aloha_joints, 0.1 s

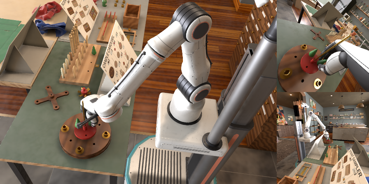R joints -33 12 130 -72 60 109, 495 108 97, 1 -7 -100, 62 -79 6, 16, tips 21 47 176, 34 84 177, 9 84 178, -14 59 87, -29 54 78. Torso joints 522. Base. Camera 286 770 1059, 1 -68 -74, -99 -10 9
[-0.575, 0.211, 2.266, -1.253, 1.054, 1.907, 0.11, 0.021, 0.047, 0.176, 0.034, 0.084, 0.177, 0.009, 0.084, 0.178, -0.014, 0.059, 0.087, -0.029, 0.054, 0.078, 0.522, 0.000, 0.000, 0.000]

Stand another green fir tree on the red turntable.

[-0.560, 0.184, 2.305, -1.300, 0.985, 1.916, 0.01, 0.022, 0.051, 0.175, 0.034, 0.082, 0.177, 0.009, 0.082, 0.177, -0.015, 0.058, 0.088, -0.028, 0.054, 0.077, 0.522, 0.000, 0.000, 0.000]
